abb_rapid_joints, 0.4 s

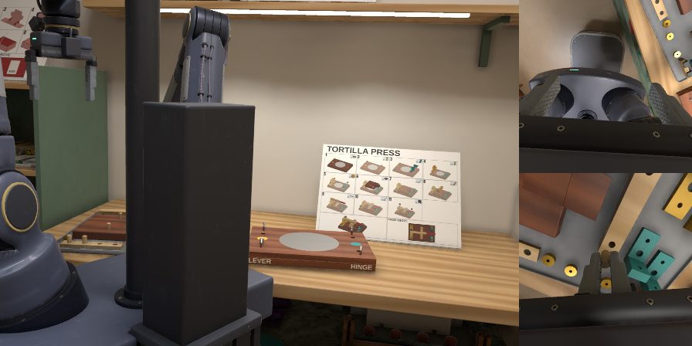R joints -1 16 -30 112 -13 45 3, 363 -385 109, 0 0 -100, -38 -93 0, 10. L joints -60 23 -6 75 -9 98 55, 305 -53 403, 0 0 -100, 0 -100 0, 110. Torso joints 579. Base. Camera -648 466 436, 62 -76 -17, -77 -64 4
T_ROB_R: MoveAbsJ [-0.5,16.3,-30.4,112.2,-13.3,44.9,2.6], vmax, fine, tool0;
T_ROB_R: g_MoveTo 10.5;
T_ROB_L: MoveAbsJ [-60.3,23.0,-5.5,75.1,-9.3,98.5,54.9], vmax, fine, tool0;
T_ROB_L: g_MoveTo 110.0;
Set_torso [578.7];
Set_base [0.0,0.0,0.0];

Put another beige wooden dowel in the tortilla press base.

T_ROB_R: MoveAbsJ [11.4,10.6,-34.0,113.6,-12.3,43.8,-13.8], vmax, fine, tool0;
T_ROB_R: g_MoveTo 0.5;
